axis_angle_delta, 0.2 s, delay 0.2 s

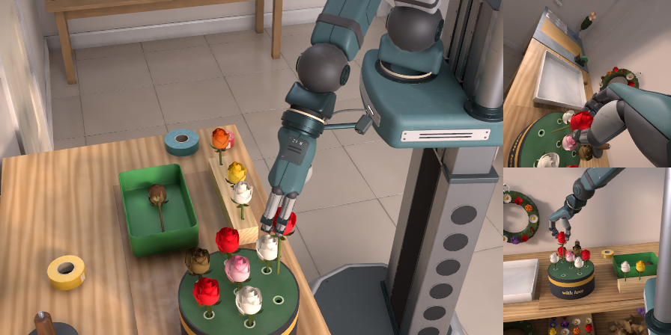R 386 508 290, 15 1 -99, 40 91 7, 32, tips 15 21 124, 21 69 125, 4 67 125. Camera 475 1216 947, -5 -79 -62, -100 5 1

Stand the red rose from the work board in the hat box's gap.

position: -0.3 1.2 -3.5; rotation: 0.49 -0.10 0.86 0.8; gripper: 1.8; thumb: 0.0 0.3 0.0; index: 0.0 -0.3 -0.1; middle: 0.0 -0.1 0.0
